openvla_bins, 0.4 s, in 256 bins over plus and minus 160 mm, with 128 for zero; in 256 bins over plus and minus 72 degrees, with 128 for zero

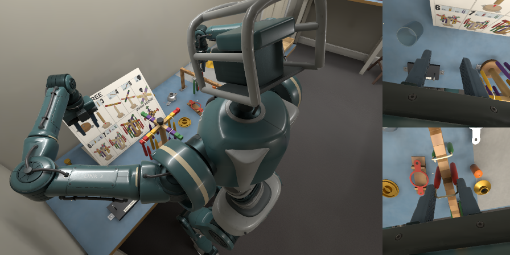R 52 -307 1127, 3 64 76, 62 -61 49, 33. L -390 2 793, 3 64 77, 70 -56 44, 46. Base. Camera 851, -3 -65 -76

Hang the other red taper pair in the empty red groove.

126 94 88 128 128 128 72 128 128 128 128 128 128 106 128 128 128
